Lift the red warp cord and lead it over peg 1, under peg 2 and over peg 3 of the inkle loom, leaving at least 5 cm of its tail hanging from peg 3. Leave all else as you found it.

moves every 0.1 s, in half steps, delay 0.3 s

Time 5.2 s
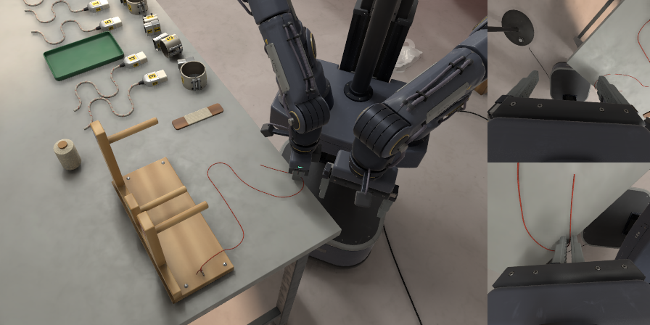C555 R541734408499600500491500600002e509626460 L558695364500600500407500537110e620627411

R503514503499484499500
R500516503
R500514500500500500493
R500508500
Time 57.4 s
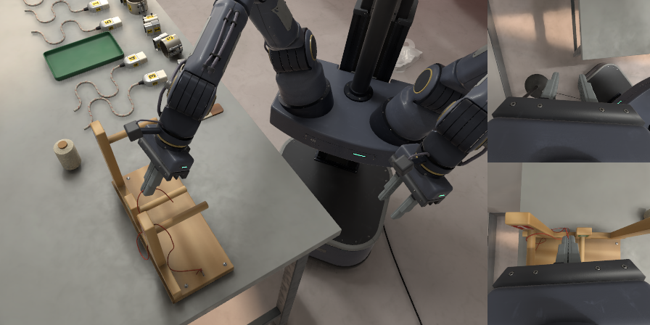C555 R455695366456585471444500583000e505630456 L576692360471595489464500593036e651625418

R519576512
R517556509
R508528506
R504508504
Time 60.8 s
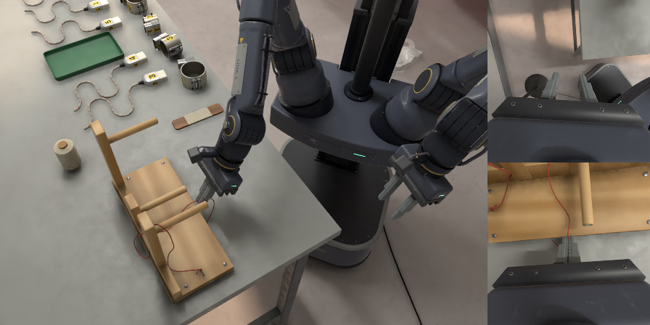C555 R478725382457586475449500586000e513626457 L576692360471595489464500593036e651625418

R494516535
R482514554
R470506562
R460498555
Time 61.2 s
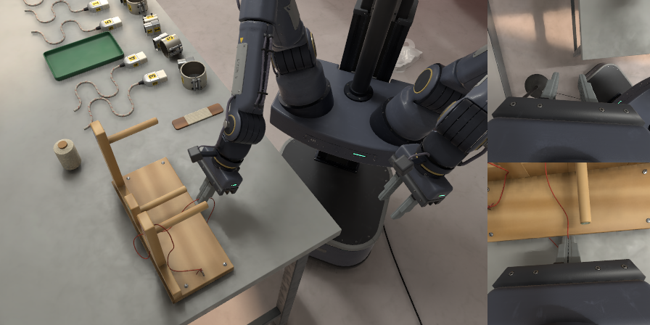C555 R478727385457586475449500586000e513625459 L576692360471595489464500593036e651625418

R451492539
R442486507
R432482478
R426486459
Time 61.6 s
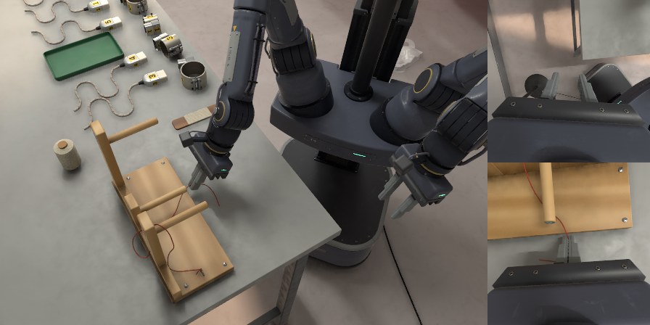C555 R470727396457586474449500586000e510623466 L576692360471595489464500593036e651625418

R420490453
R434494460
R453496472
R477496486
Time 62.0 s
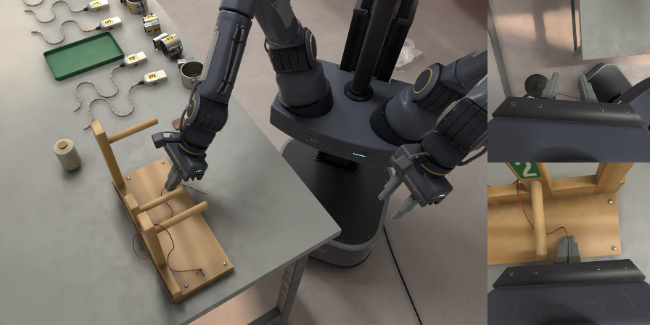C555 R452725387457587475449500586000e504627462 L576692360471595489464500593036e651625418

hold
hold
hold
hold
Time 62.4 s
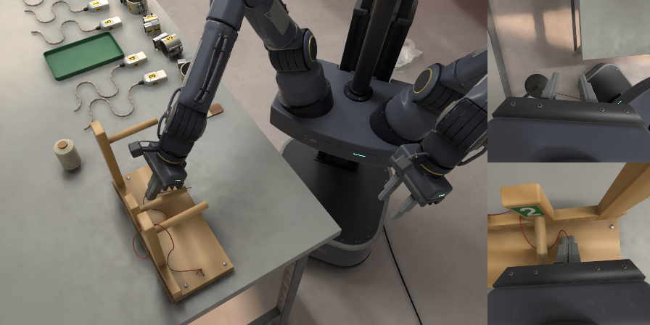C555 R448724385457587475449500586000e501630459 L576692360471595489464500593036e651625418

R501478501
R501454501
R503422503
R503400503
R506388503
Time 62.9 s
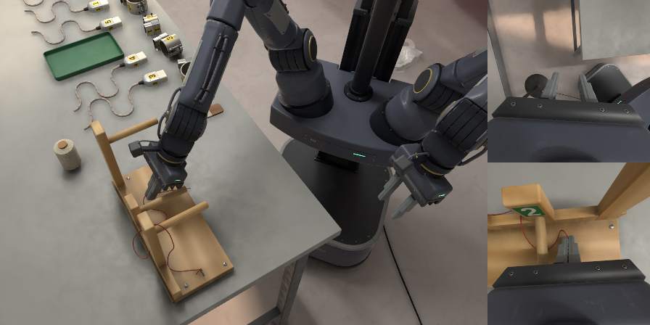C555 R448721385457586475449500586000e502629461 L576692360471595489464500593036e651625418

R506384503
R504386504499500501500
R503386506498500504500
R504384507495500510500
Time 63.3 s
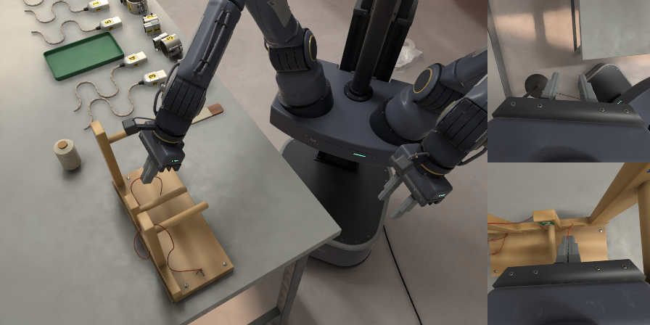C555 R448701385457586475449500586000e504625469 L576692360471595489464500593036e651625418

R504386510492500512500
R505386512489500515500
R504384513491500517500
R500392518491500517500
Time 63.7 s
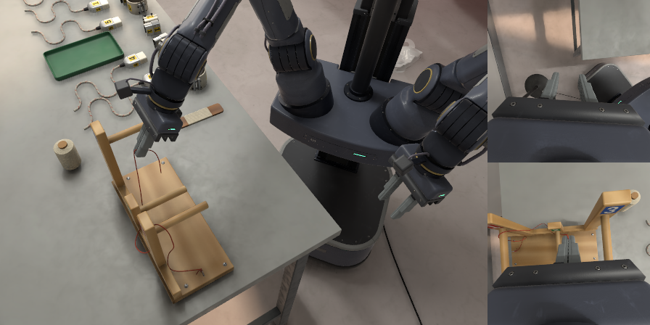C555 R449674386452583472449500586000e507622476 L576692360471595489464500593036e651625418

R496400525491500517500
R487424542492500512500
R476454557495500507500
R462492577
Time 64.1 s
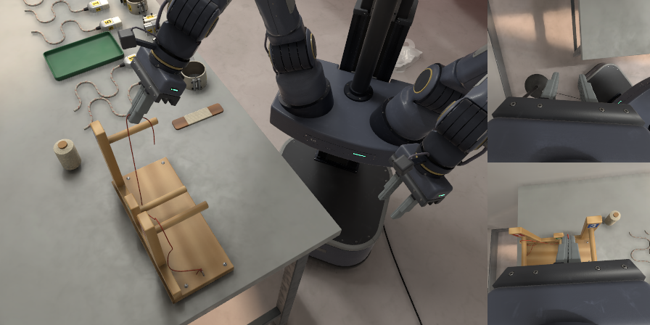C555 R449651390443575466449500586000e509621483 L576692360471595489464500593036e651625418

R454520590503502497500
R451540592505502493500
R453554588506500489500
R458564581508500488500
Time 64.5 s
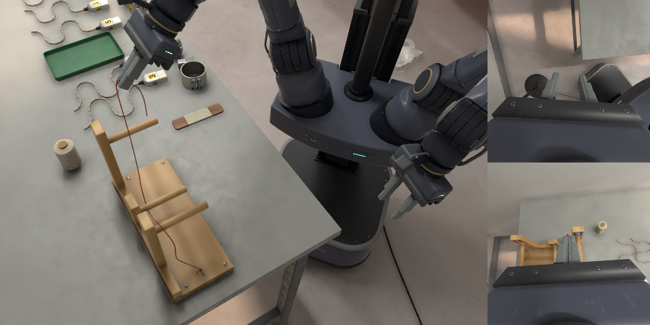C555 R444647402441572465449500586000e510620494 L576692360471595489465500593036e651625418

R459572574509500486500
R463580566509500483500
R467588556509500483500
R478594539509500483500
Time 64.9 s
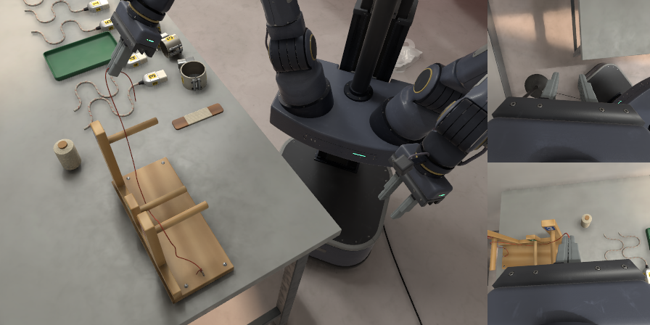C555 R434659420446578469449500586000e511621501 L576692360471595489464500593036e651625418

R489600521509500483500
R501600499509500486500
R512594484509500489500
R520592471506500489500
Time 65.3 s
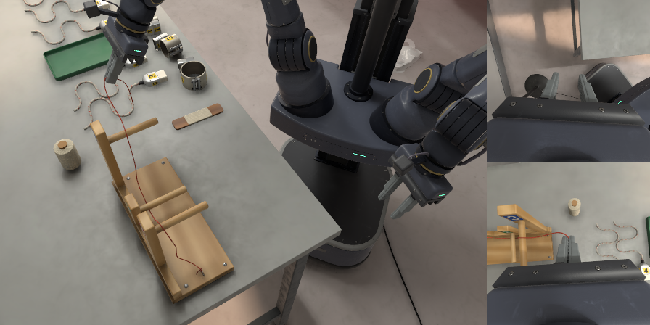C555 R428678430457586474449500586000e510621497 L576692360471595489464500593036e651625418

R520586468505500490500
R517568474505500493500
R515550481503500494500
R509524489
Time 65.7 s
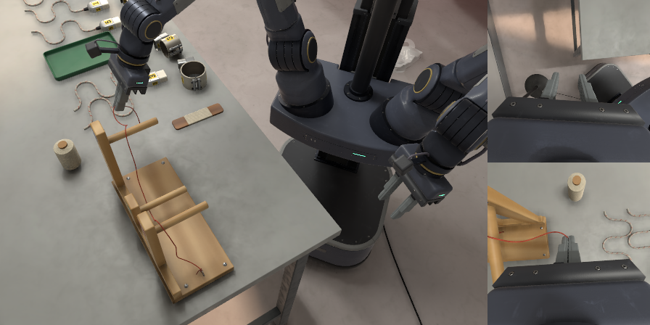C555 R430701425465591479449500586000e505622487 L576692360471595489464500593036e651625418

hold
R501498501500500500500
hold
hold
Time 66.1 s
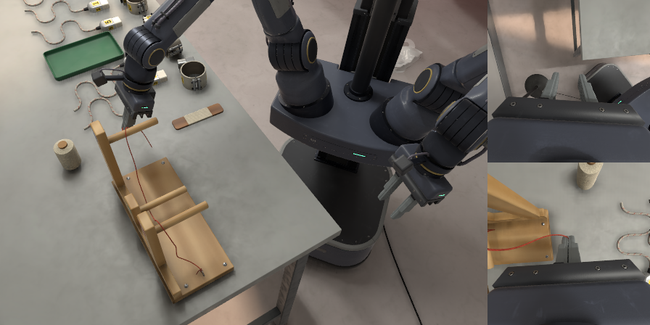C555 R432708422467593481449500586000e504623483 L576692360471595489464500593036e651625418

hold
hold
hold
R501498501500500500536
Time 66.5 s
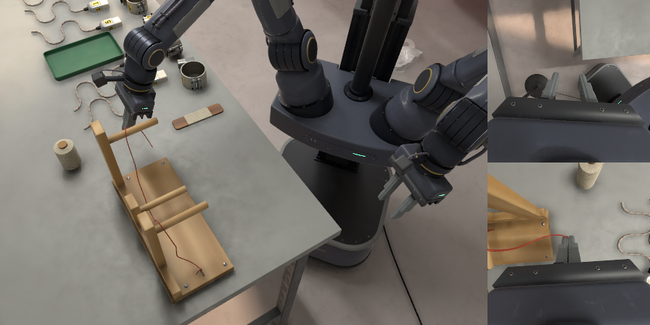C555 R432708422468593481449500586000e504623483 L576692360471595489464500593036e651625418

hold
hold
hold
hold
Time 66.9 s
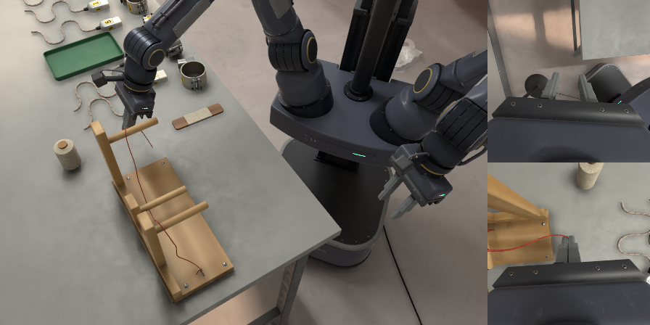C555 R432708422468593481449500586000e504623483 L576692360471595489464500593036e651625418

hold
R503496503
R504482507500498500500
R508462515500496500500
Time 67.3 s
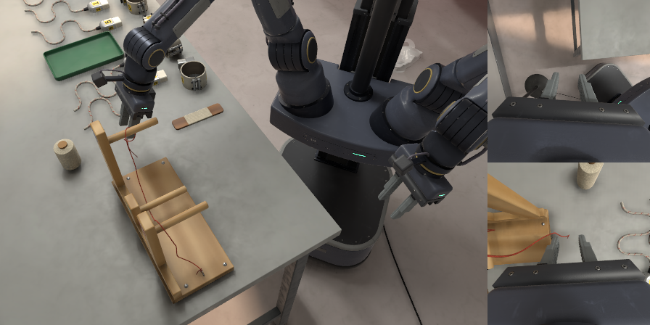C555 R432708422468593481449500586036e504623483 L576692360471595489464500593036e651625418

R511434525500494500500
R517412533500492500500
R525402537500490500500
R535406539499486501500
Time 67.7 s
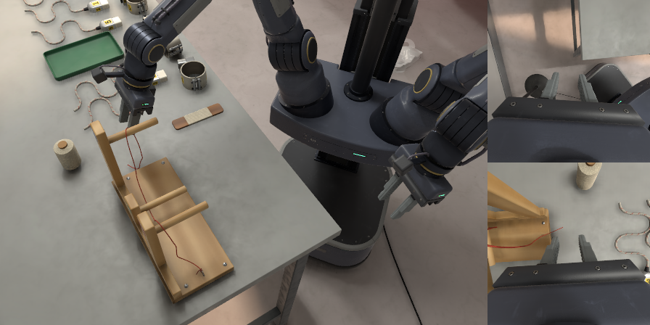C555 R433703424468593480447500585036e506622488 L576692360471595489464500593036e651625418

R550410538497480503500
R565420539498474504500
R579434537497470506500
R582448531496468504500
